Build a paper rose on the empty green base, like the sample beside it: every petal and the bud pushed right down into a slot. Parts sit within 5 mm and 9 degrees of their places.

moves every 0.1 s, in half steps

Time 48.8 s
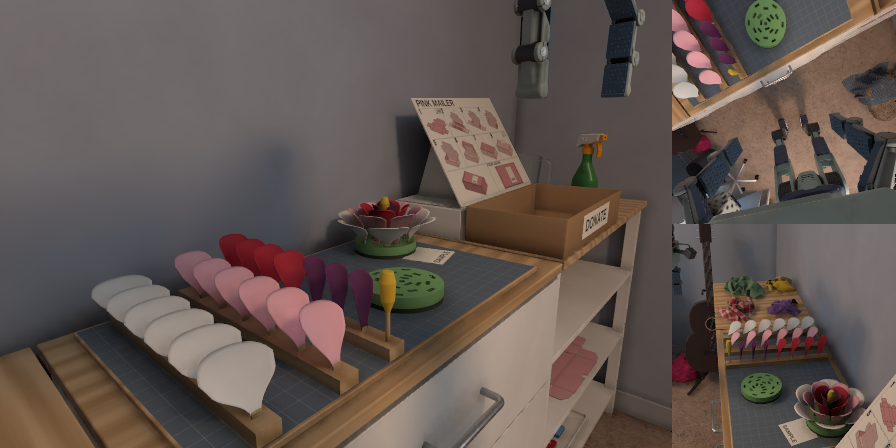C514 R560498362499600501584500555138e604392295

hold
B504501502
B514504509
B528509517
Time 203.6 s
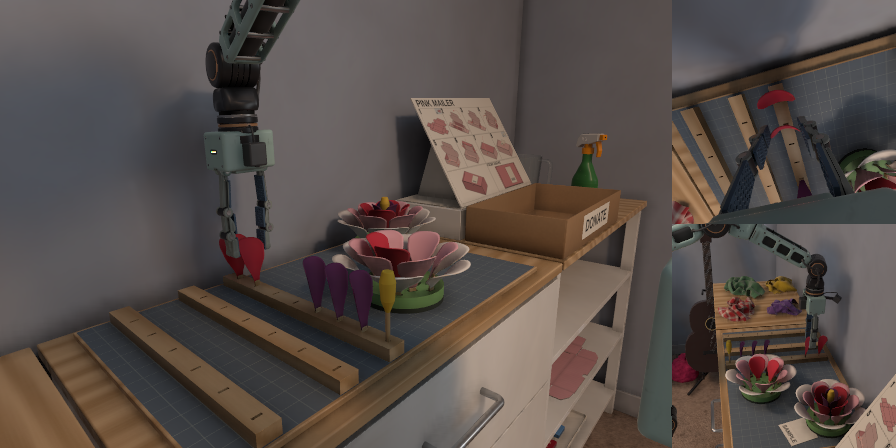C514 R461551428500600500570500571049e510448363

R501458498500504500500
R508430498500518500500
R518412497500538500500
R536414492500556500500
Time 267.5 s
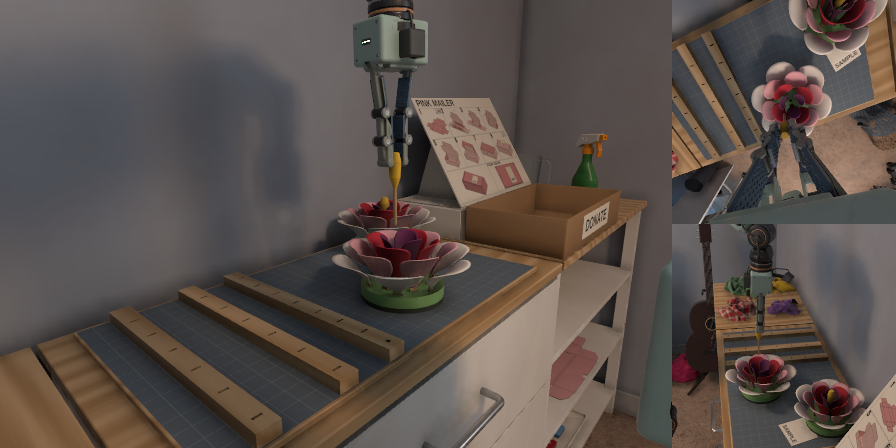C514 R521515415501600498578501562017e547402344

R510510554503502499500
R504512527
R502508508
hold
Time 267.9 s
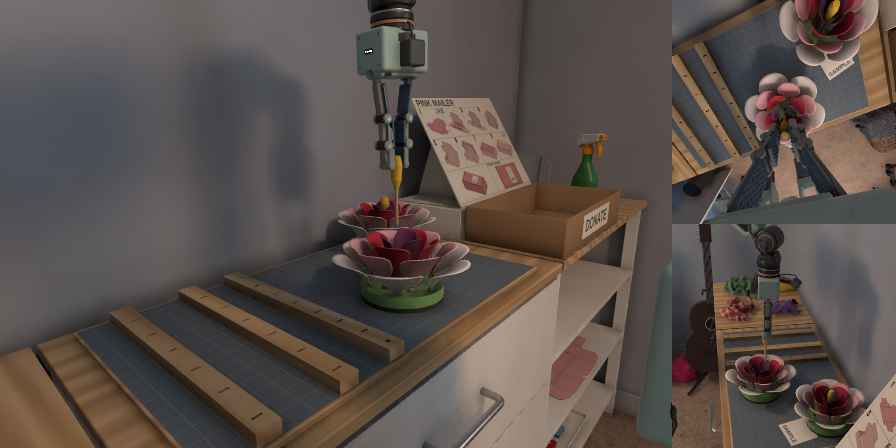C514 R523517423501600499579500561017e546406350

hold
hold
hold
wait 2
R500514500
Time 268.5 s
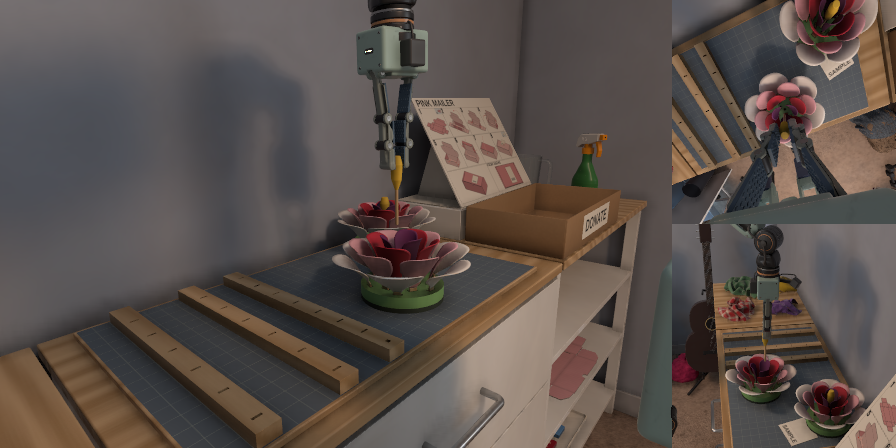C514 R523517423501600500579500562017e546405350

R500530500
R501552498
R503570495497502501500
R503566495
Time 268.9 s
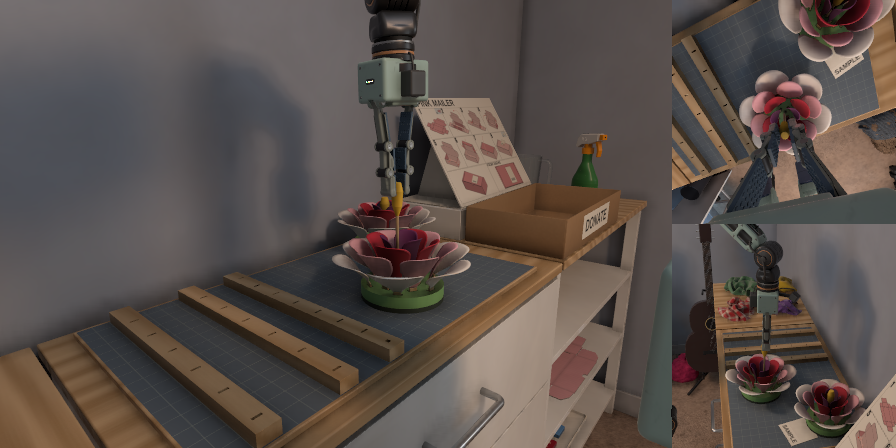C514 R523529422501600498579500561017e544409354

R504554498
R501536498500500500500
R500518500
R500508500
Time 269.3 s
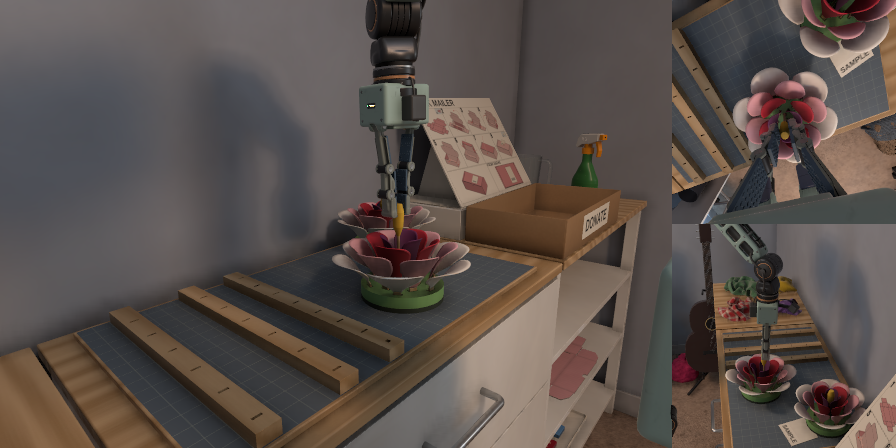C514 R523536422501600498579500561017e542412357

hold
hold
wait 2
R504508493
R509514487
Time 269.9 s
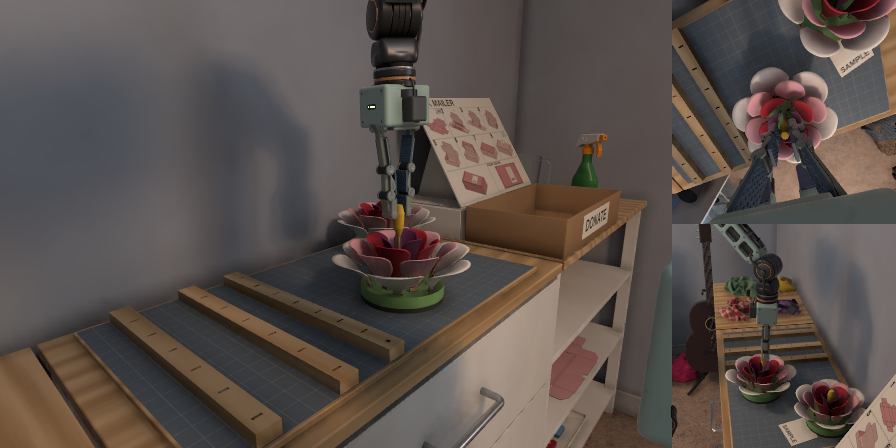C514 R523536422501600498579500561017e542412357

R505516492
R501516498
R500514504
R500510504
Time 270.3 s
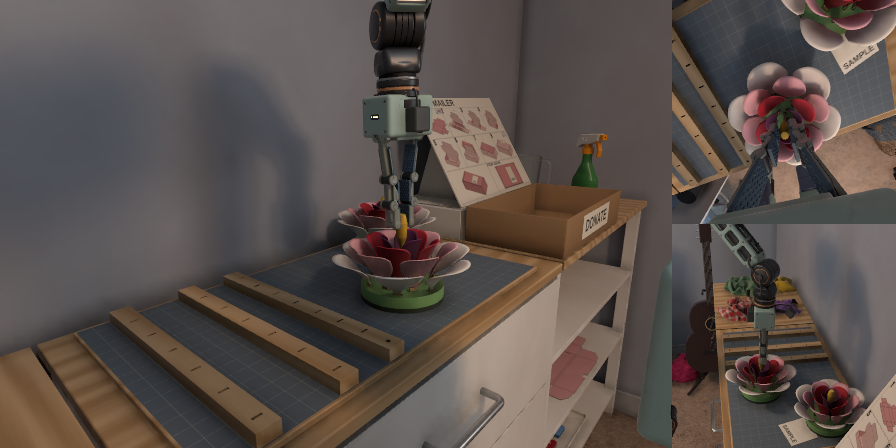C514 R524540421501600498579500561017e542413358

R499508502
R500510500
R500512500
R501516498
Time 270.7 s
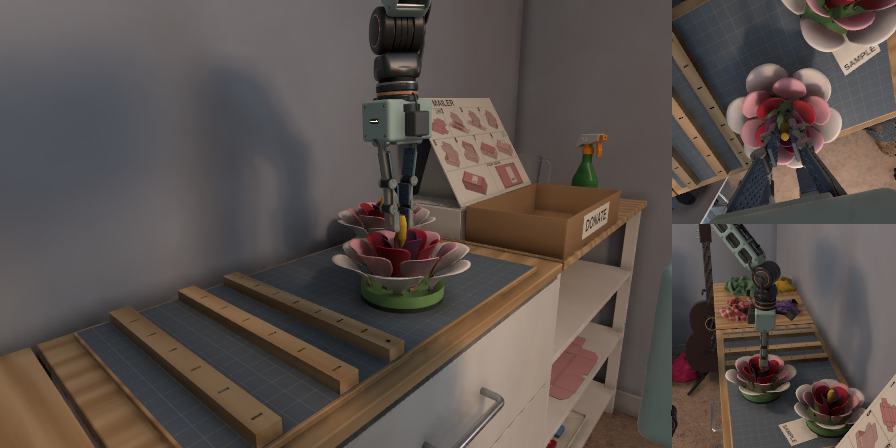C514 R524542421501600498579500561018e541414359

R506520494504500505500
R512524493507500507500
R509516497506500506500
hold
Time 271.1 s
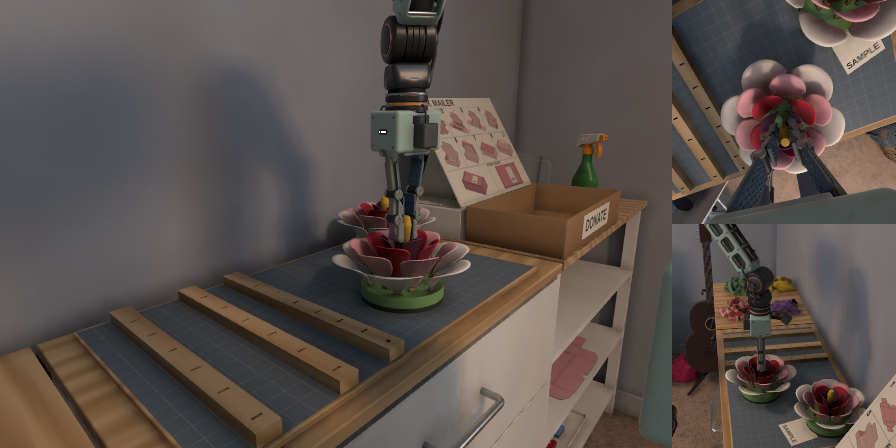C514 R526546420497600502579501561017e543413360

hold
hold
R500498500
R500496500
